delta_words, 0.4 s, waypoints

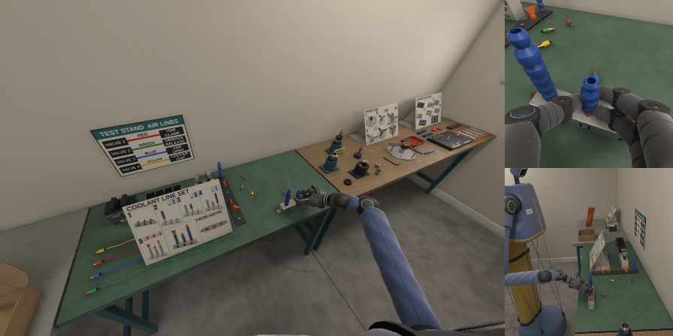R 264 797 653, -51 62 60, 77 2 64, 15, tips 0 -20 176, 15 18 177, -15 17 176. Camera 1759, 0 66 75, 100 0 0

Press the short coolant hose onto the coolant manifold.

R right 1 tipaway 0 close 1t500499500i500500500m500500500
